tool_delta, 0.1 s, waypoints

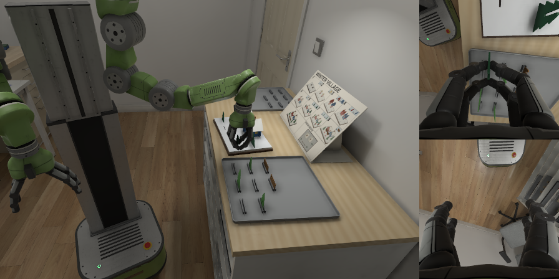R -433 517 467, 0 100 0, 89 0 46, 126, tips 18 -74 147, 18 74 147, -18 74 147, -18 -74 147. L 130 560 783, -1 100 -1, 99 2 16, 0, tips 19 6 146, 18 -6 146, -18 -6 146, -18 4 145. Base. Camera 1524, 1 57 82, 100 -3 0

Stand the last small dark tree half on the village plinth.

R500500500500500500500 L569512522500501499500t500478487i500535476m500533477r500468477 B501500500
